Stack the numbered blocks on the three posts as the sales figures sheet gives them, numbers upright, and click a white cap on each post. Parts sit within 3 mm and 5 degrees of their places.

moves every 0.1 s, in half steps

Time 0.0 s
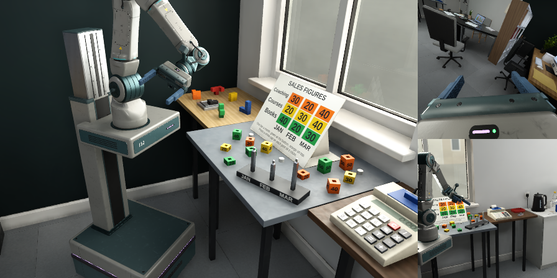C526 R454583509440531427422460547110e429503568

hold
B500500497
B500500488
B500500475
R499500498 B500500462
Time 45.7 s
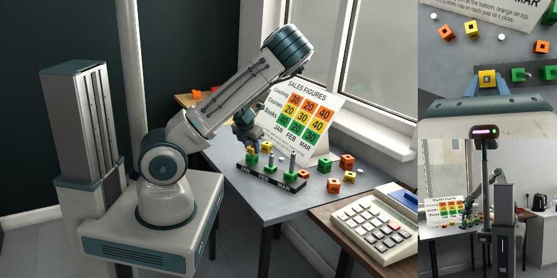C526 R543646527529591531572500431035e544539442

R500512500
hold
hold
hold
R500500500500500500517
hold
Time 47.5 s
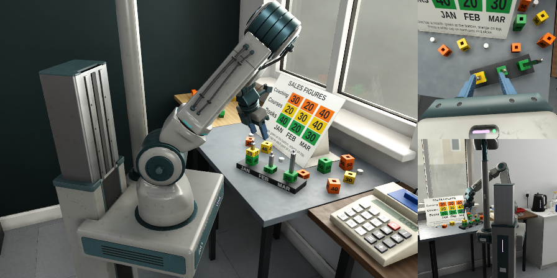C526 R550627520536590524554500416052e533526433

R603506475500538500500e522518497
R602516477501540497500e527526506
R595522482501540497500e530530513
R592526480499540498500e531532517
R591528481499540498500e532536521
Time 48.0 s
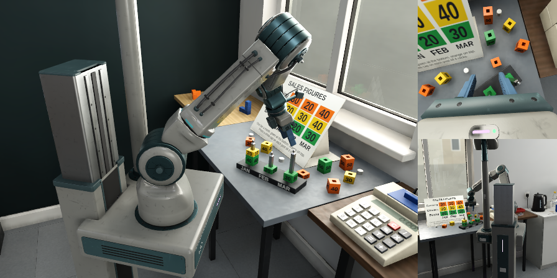C526 R573630515542590512525501403052e540532434

R591530481499540498500e533540523
R589534483499540498500e531544525
R589536483499540496500e532548527
R590538485499538496500e535554529
R592540485499538498500e535560529
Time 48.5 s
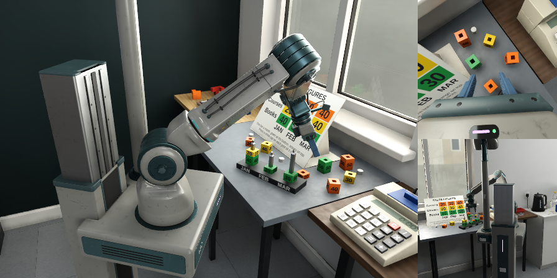C526 R599640510545589493486500401052e549545440

R594544484499540498500e534568533
R594548486499538498500
R585544489499532498500
R571536492499524498500
R549526495501516497500
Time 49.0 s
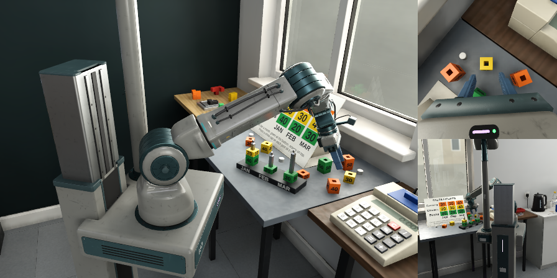C526 R622651506541589479456499410052e557562449

R533518498501510497500
R521510499499506498500
R513506500499504498500
hold
hold
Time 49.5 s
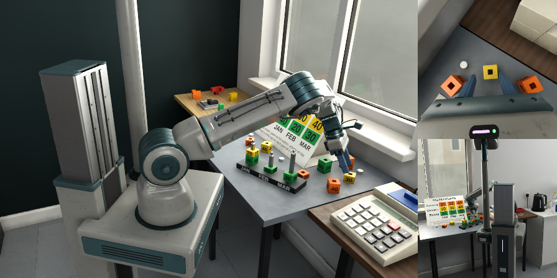C526 R627654506541588477451500413052e558567452

hold
hold
hold
R501508491
R501518483
R506528481
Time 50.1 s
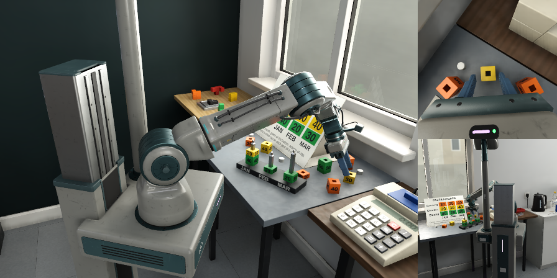C526 R627656504541588477451500413052e558568451

R513532487500502500500
R514530491
R509522495
R503510497
hold
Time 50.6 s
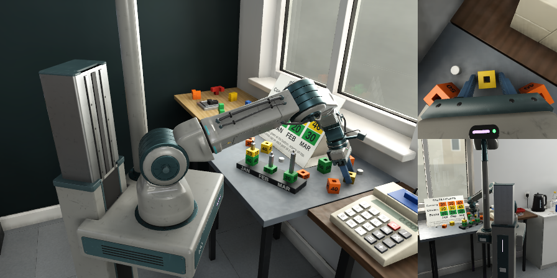C526 R630662502541588477450500413052e560572451

hold
hold
hold
R500500500500500500460
R500500500500500500460
R500500500500500500465
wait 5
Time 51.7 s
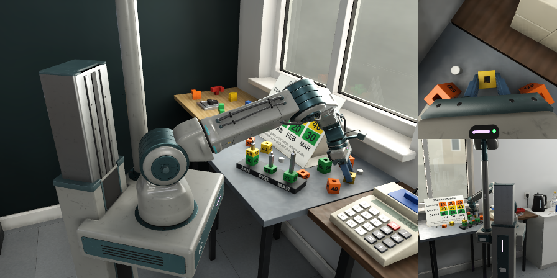C526 R630662502541588477450500413035e560572451

R492482501500498500500e501490489
R480466502500494500500
R461454504500482500500
R443454506500472500500
R432452505500466500500
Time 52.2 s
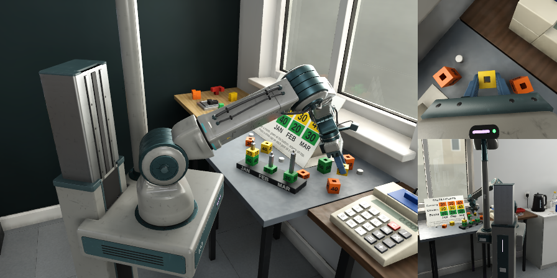C526 R620653503544588483464500407035e557562446

R428452507501462502500
R431454508501460502500
R434456509501460502500e474444458
R435458509500460500500e474450460
R437462508500460500500
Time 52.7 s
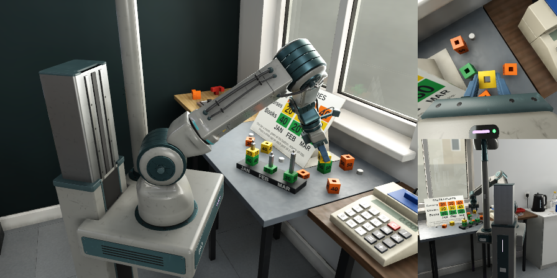C526 R603641505547588499499500400035e550545436

R436464510500460500500
R434466511501460502500
R434468511501460502500
R434468509500460500500
R432468512500458500500e474470466
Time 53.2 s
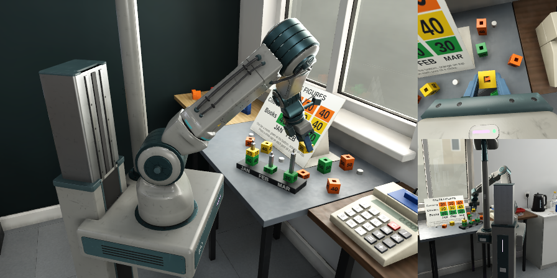C526 R587634508545588515531500405035e542534428

R428468511500458500500e474472466
R425468510501460502500e473472469
R422468511500462500500e470472472
R425470510500466500500e470476474
R435474509501470502500
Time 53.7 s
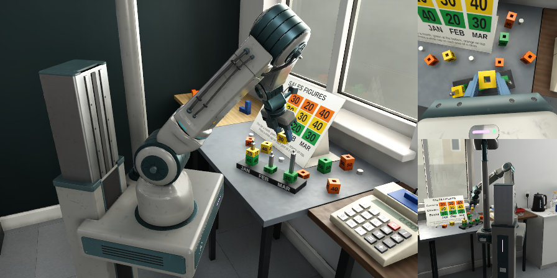C526 R568626511537588529562499422035e535526420

R451478505501478502500
R465486503500486500500
R478492503500492500500
R486494502500494500500
R494498500
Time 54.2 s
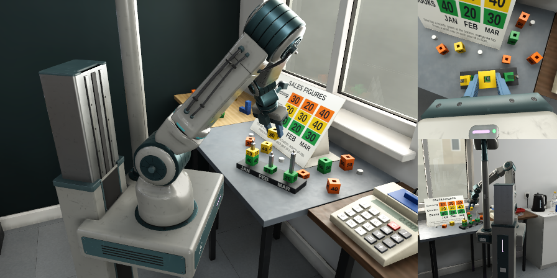C526 R559622512533588533572500430035e531524418

hold
hold
hold
R500498500
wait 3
R500518500
R498538501
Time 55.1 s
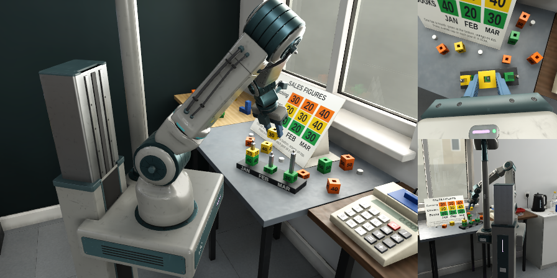C526 R559623512533588533572499431035e531524418

R498550501
R498550501
R496548499
R497546499e530526513
R500538500
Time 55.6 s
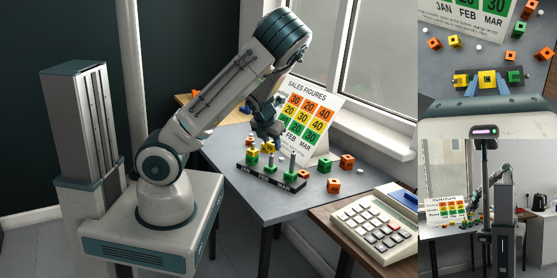C526 R558635512533588534572500431035e537529424

R500534500
R498534501
R498540501
R499546498501500502500
R499548498
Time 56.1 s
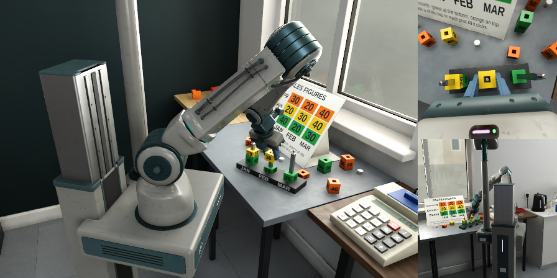C526 R559646512533588534572500431035e544536426

R499538498
R500526500
hold
R500502500
hold
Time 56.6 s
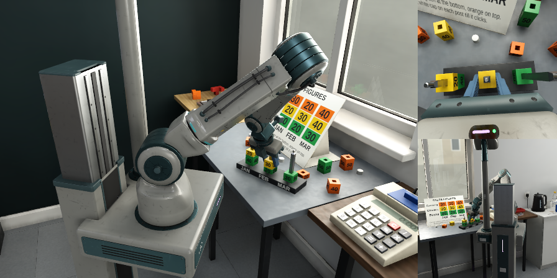C526 R558652512532588534572500431035e548541428

hold
R500500500500500500517
hold
hold
R500500500
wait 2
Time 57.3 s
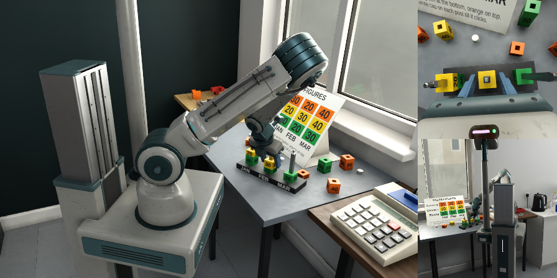C526 R559652512532588534572500431052e548541428

R493478492
R487454487e468460479
R490438489
R501438496
R513444519500498500500
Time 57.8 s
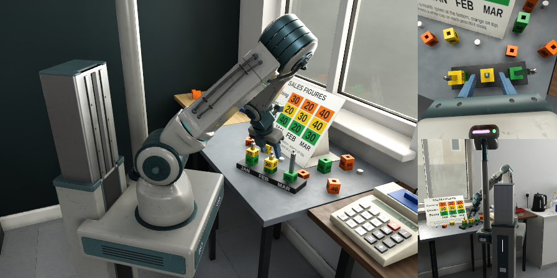C526 R557640510532588534572500431052e540531424

R519456544500496500500
R520480573500492500500
R514504594500490500500e538542559
R509524604500490500500e547558573
R505536606500490500500e541564581
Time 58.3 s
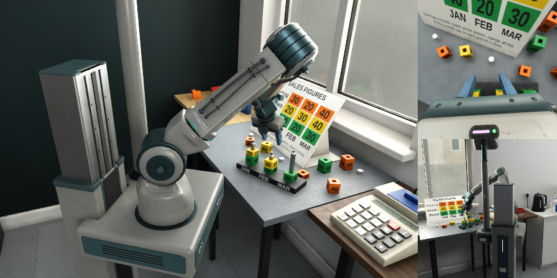C526 R561639532529589536577500436052e544537435

R501544605502490499500e532566584
R497548600502492499500e525566582
R496542585502492499500e517558570
R497534568e509548558
R500524546501496497500
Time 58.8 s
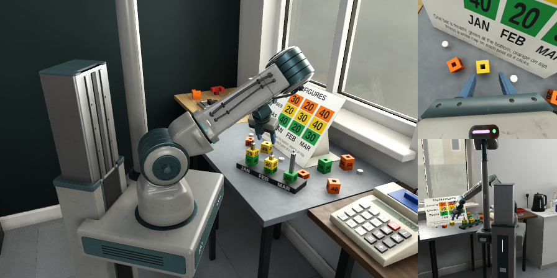C526 R561649554527588538581500441052e550552455

R500516532
R500510519500498500500
R499506511
R500502506
hold
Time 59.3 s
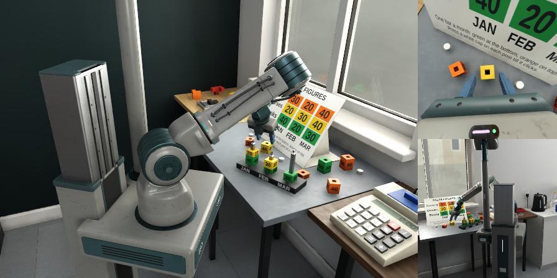C526 R561651558527589538582500443052e550556459

R500500500
hold
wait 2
R503516503
R509532508
R511542513500502500500
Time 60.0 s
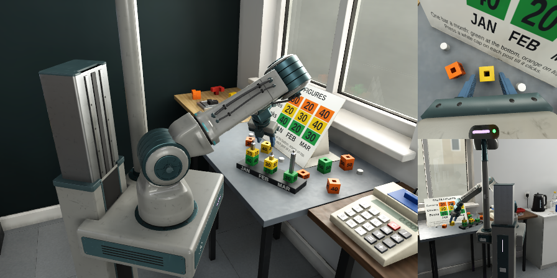C526 R562656559527589538582500442052e551558461

R511540515
R509530514
R507520508
R501508504
hold
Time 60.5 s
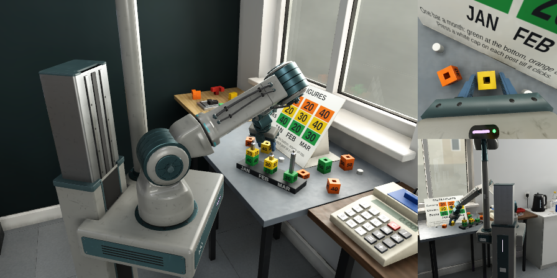C526 R563662562527588538581500442052e551564465

R500500500
hold
R500500500500500500460
R500500500500500500460
R500500500500500500460
R500500500500500500490
R500500500500500500490
R500500500500500500490
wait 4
R499482492e504492486
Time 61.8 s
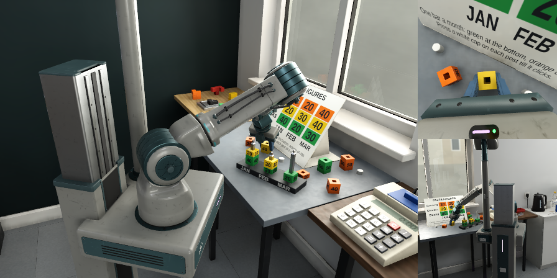C526 R564662562527588538581500442035e551564465

R498466482
R501452464
R505448446
R508440428500502500500
R511434418500504500500
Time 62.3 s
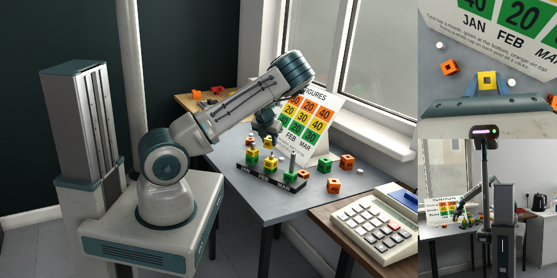C526 R564650551528588538581500441035e551553453

R512432414500506500500e485436416
R512434414500506500500e480442414
R514436413500508500500
R516436413500508500500
R517438410498508501500
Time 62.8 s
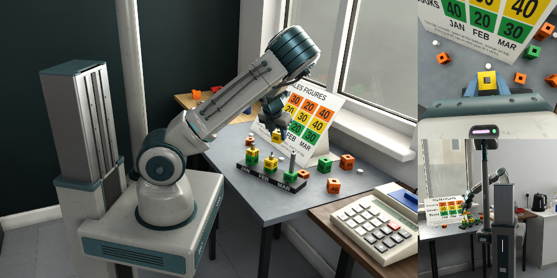C526 R568633529530588537577500437035e544536431

R518442408499508503500
R520450407501508502500e461464412
R520460407500508500500e462472416
R519476418500506500500
R516488434500504500500
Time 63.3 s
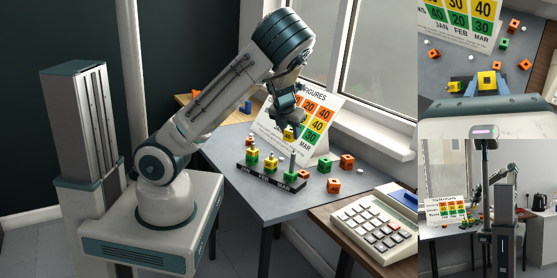C526 R572621505532588534573500431035e534527410

R512496454
R506500468
R505500482
R504500486500502500500
hold
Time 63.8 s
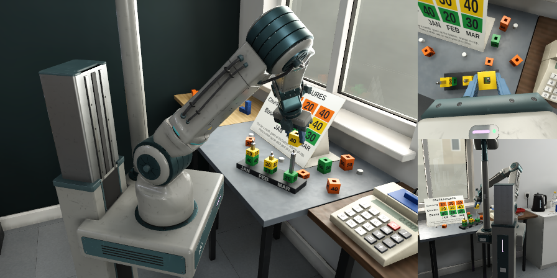C526 R574621497532588534572500431035e531526404

hold
hold
hold
hold
R498518501
R497534503498500501500
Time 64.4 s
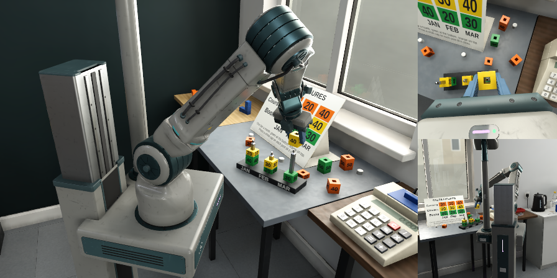C526 R574622497533588534572500430035e531526404

R497538503
R499534503
R497536499
R500540500
R500554500e528524516
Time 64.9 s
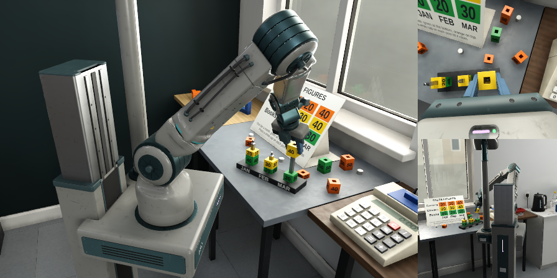C526 R574632497532589533572500430035e535529409

R500566500e539534515
R500566500e540538514
R497556499
R497540499
R500526500
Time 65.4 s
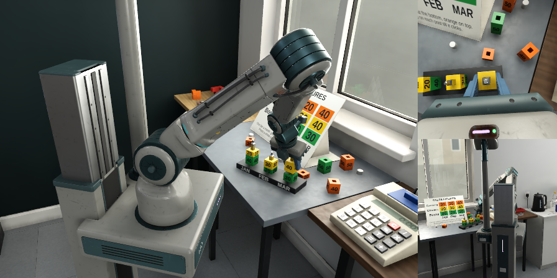C526 R574647497532588533572500430035e544537412

R500512500
hold
hold
R502500499500500500517
hold
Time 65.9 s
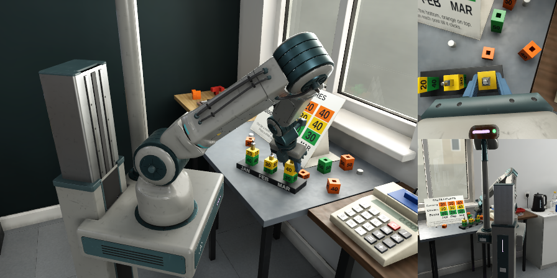C526 R574649497532588533572500430038e545539412

R500500500
hold
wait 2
R494478494
R487456485
R479446482
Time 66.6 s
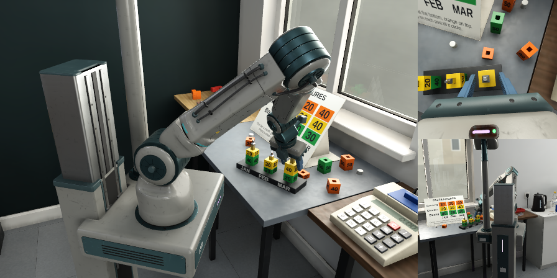C526 R573646497533588533572500430052e541534411

R473450482
R462446487e443452485
R450442495500498500500
R451446518500494500500
R459458549500490500500
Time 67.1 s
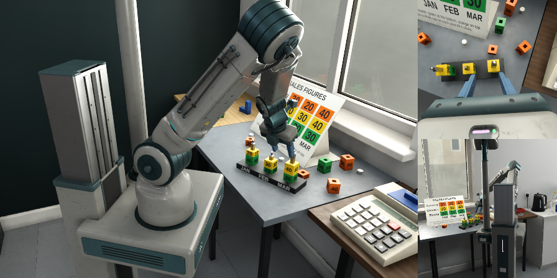C526 R562630495532588534573500432052e527522409

R467478580500486500500
R474494599500484500500
R479510608500482500500
R481518609501480502500e561548571
R482528607500478500500e562556572
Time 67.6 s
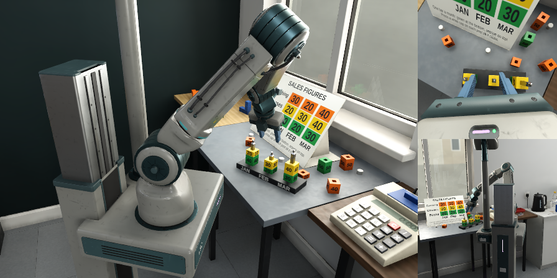C526 R556629517528588538581500442052e536528424

R486532604500478500500
R484536604502478499500
R484540604502480499500
R483544602502480499500
R482546600502480499500e528572579
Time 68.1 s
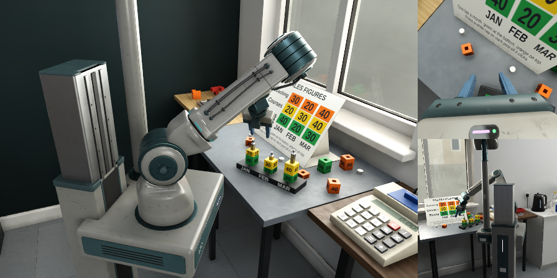C526 R551639547519589543592500460052e547544446

R483548596502480499500
R484548594502482499500
R486542580502484499500
R487534563502488499500
R493524542
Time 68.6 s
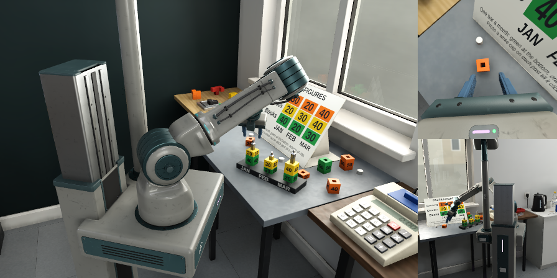C526 R547650568512588545596500474052e550561464

R494516527500496500500
R497510516
R499506511
hold
hold
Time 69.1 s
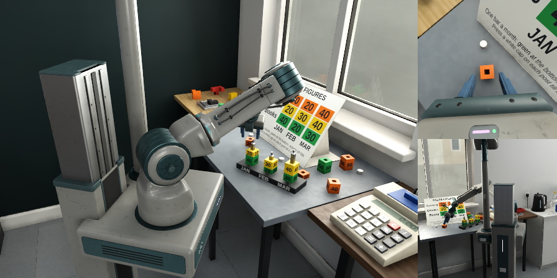C526 R546654574511589545597500476052e550564468

hold
hold
hold
R500514506
R502528512
R504536518e502532518
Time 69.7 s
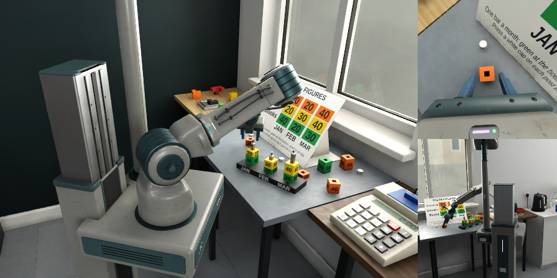C526 R547658575511588545597500476052e550566470

R503534516e502532518
R504526513e501524515
R503518510e499516511
R501508504
R498504501
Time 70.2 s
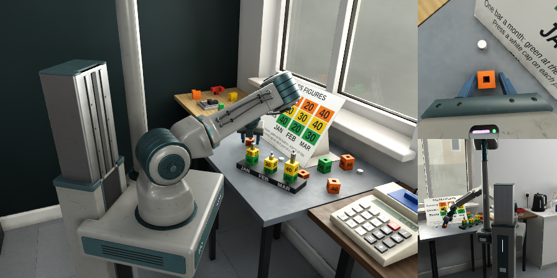C526 R547663578511588545597500476052e550572473

hold
hold
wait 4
R500498500500502500460
R500498500500502500460
R497500499500500500464
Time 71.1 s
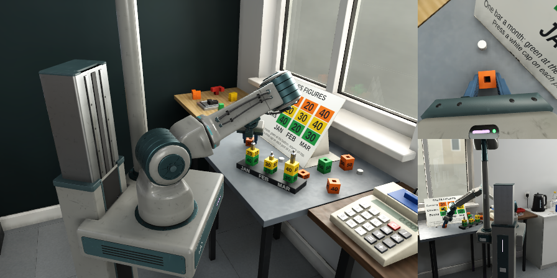C526 R547663578511588545597500475036e550572473

hold
hold
hold
R499480492
R497462478
R495444453500504500500
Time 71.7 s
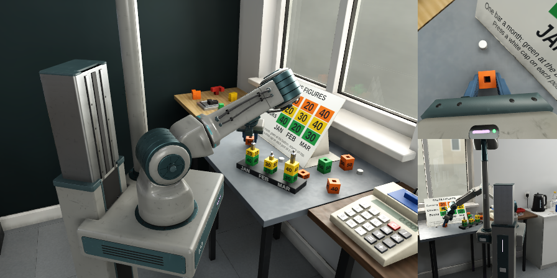C526 R547659576511588546597500476035e550568471

R495438432500510500500e500430443
R495430420500520500500e491414435
R492424412500530500500e479406435
R493422408498536501500
R493422408498538501500
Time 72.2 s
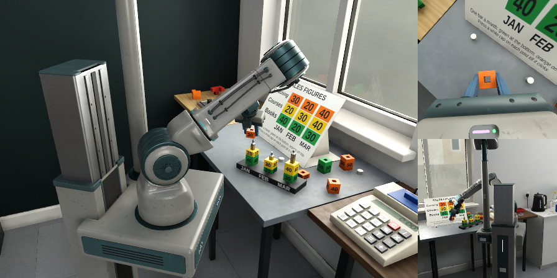C526 R545641556520588543590500457035e546546455

R495424407498538501500
R494428405498538501500
R496442411498532501500e448430437
R498458423498524501500e456448443
R498474444498514501500e467464456
